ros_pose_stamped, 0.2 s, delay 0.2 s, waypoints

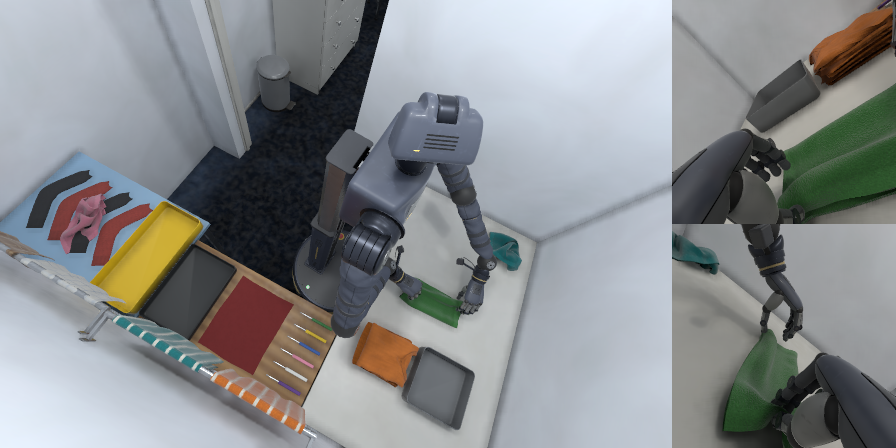R 346 -54 825, 34 3 -94, 94 6 34, 1, tips 13 37 124, 22 53 126, 4 53 128, -13 47 122, -28 49 110. L 550 4 824, 7 -27 -96, -24 93 -28, 42, tips 15 -18 124, 21 -75 126, 4 -75 125, -13 -76 122, -28 -78 109. Base. Camera 48 -497 2085, -10 38 -92, 85 51 12
right_pose: {position: {x: 0.3459, y: -0.0543, z: 0.8248}, orientation: {x: 0.673, y: 0.719, z: 0.129, w: 0.117}}
right_gripper: {position: 0.0006}
right_thumb: {thumb_x: 0.0129, thumb_y: 0.0374, thumb_z: 0.1238}
right_index: {index_x: 0.0218, index_y: 0.0527, index_z: 0.1263}
right_middle: {middle_x: 0.0041, middle_y: 0.0533, middle_z: 0.1284}
right_ring: {ring_x: -0.0131, ring_y: 0.0475, ring_z: 0.1220}
right_little: {little_x: -0.0276, little_y: 0.0491, little_z: 0.1097}
left_pose: {position: {x: 0.5498, y: 0.0041, z: 0.8239}, orientation: {x: -0.125, y: 0.982, z: -0.142, w: 0.016}}
left_gripper: {position: 0.0421}
left_thumb: {thumb_x: 0.0149, thumb_y: -0.0181, thumb_z: 0.1242}
left_index: {index_x: 0.0206, index_y: -0.0752, index_z: 0.1256}
left_middle: {middle_x: 0.0041, middle_y: -0.0753, middle_z: 0.1252}
left_ring: {ring_x: -0.0129, ring_y: -0.0760, ring_z: 0.1218}
left_little: {little_x: -0.0276, little_y: -0.0780, little_z: 0.1095}
base: {forward: 0.0000, left: 0.0000, turn_left: 0.000}

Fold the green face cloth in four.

right_pose: {position: {x: 0.3459, y: -0.0535, z: 0.8251}, orientation: {x: 0.674, y: 0.719, z: 0.122, w: 0.115}}
right_gripper: {position: 0.0000}
right_thumb: {thumb_x: 0.0226, thumb_y: 0.0816, thumb_z: 0.0964}
right_index: {index_x: 0.0180, index_y: 0.0256, index_z: 0.1113}
right_middle: {middle_x: 0.0055, middle_y: 0.0343, middle_z: 0.1175}
right_ring: {ring_x: -0.0129, ring_y: 0.0480, ring_z: 0.1217}
right_little: {little_x: -0.0275, little_y: 0.0495, little_z: 0.1096}
left_pose: {position: {x: 0.5480, y: 0.0264, z: 0.8489}, orientation: {x: -0.237, y: 0.965, z: -0.113, w: 0.023}}
left_gripper: {position: 0.0424}
left_thumb: {thumb_x: 0.0149, thumb_y: -0.0178, thumb_z: 0.1242}
left_index: {index_x: 0.0209, index_y: -0.0758, index_z: 0.1253}
left_middle: {middle_x: 0.0042, middle_y: -0.0759, middle_z: 0.1254}
left_ring: {ring_x: -0.0129, ring_y: -0.0762, ring_z: 0.1219}
left_little: {little_x: -0.0276, little_y: -0.0777, little_z: 0.1092}
base: {forward: -0.0001, left: 0.0000, turn_left: 0.000}
